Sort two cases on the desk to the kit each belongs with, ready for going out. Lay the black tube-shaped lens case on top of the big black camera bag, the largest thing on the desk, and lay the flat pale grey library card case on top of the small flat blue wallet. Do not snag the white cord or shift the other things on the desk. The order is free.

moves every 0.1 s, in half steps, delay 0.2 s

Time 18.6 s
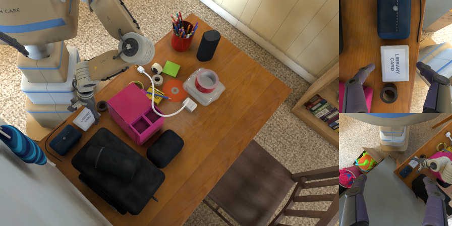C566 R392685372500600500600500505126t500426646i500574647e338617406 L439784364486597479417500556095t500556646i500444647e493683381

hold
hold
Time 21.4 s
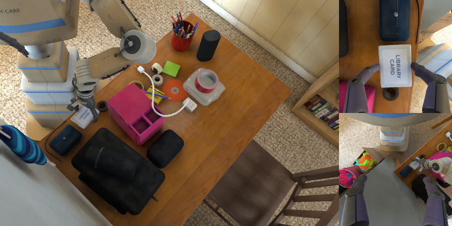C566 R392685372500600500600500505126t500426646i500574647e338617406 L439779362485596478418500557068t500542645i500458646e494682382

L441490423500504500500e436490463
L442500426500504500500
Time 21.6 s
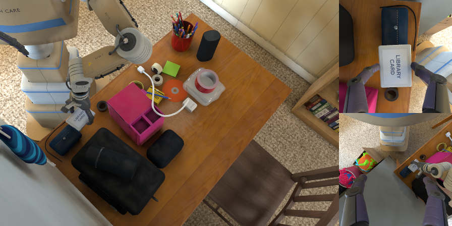C566 R392685373499600500600501505126t500426646i500574647e338617406 L435775357485597478418500557068t500542645i500458646e491678379

L451504435
L458510448498502499500
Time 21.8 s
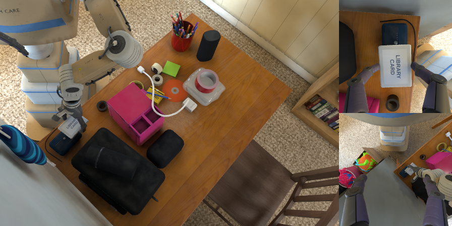C566 R392685372500600500600500505126t500426646i500574647e338617406 L428775348485597479419500559068t500542645i500458646e484676375

L471522466497502501500
L484530483
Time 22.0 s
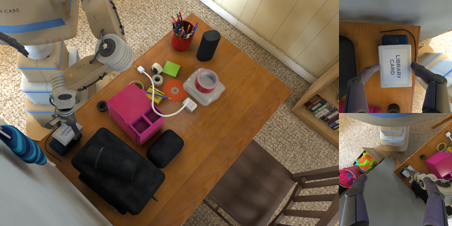C566 R392685372499600500600501505126t500426646i500574647e338616406 L424776341485597480419500559068t500542645i500458646e477677372

L494532494
L497524501
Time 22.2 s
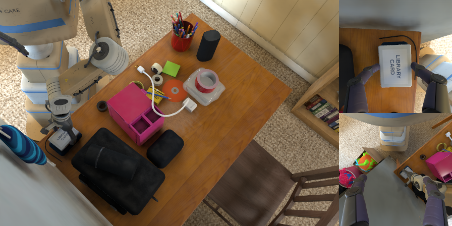C566 R392685372500600500600500505126t500426646i500574647e338616406 L421779338485597479420500560068t500542645i500458646e473679370

hold
hold
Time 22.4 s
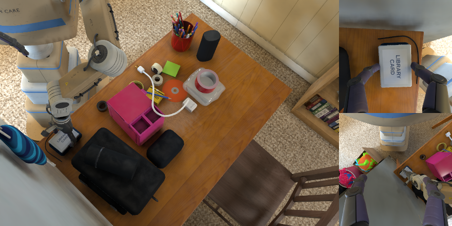C566 R392685372499600500600501505126t500426646i500574647e338616406 L421783337485597479420500560068t500542645i500458646e472682370

hold
hold
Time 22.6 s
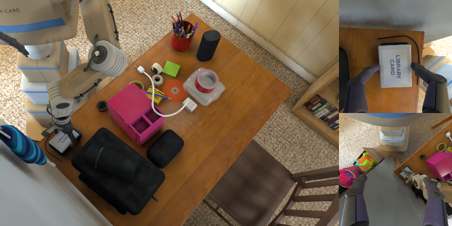C566 R392685372500600500600500505126t500426646i500574647e338616406 L421783337484596479420500560068t500542645i500457646e472683370

Lt500486499i500521498
Lt500499500i500500501
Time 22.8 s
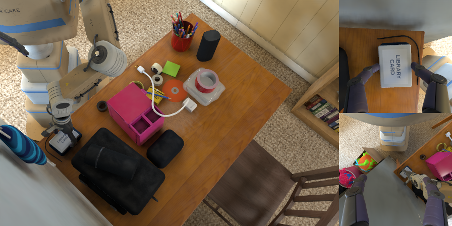C566 R392685372500600500600500505126t500426646i500574647e338616406 L421783337484596479420500560068t500542645i500458646e472683370

Lt500502500i500498500
Lt500504500i500496500
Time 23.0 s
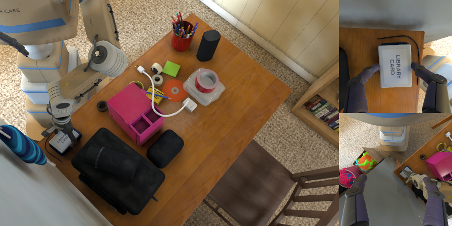C566 R392685372500600500600500505126t500426646i500574647e338617406 L421783337484596479420500560069t500543645i500457646e472683370

Lt500508500i500493500
Lt500508500i500493500
